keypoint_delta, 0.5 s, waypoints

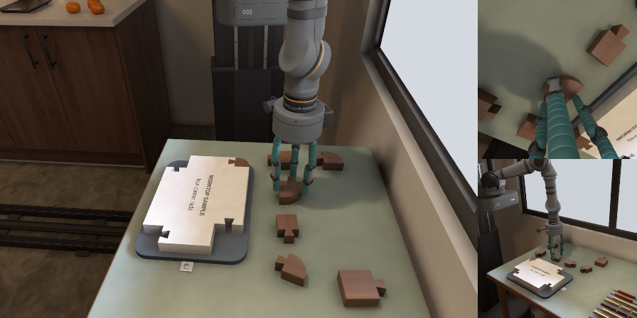R 114 532 615, 0 100 0, -22 0 -98, 57. Base. Camera 567, -1 60 80, 100 1 0

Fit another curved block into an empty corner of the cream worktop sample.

R477442477498500491502500509
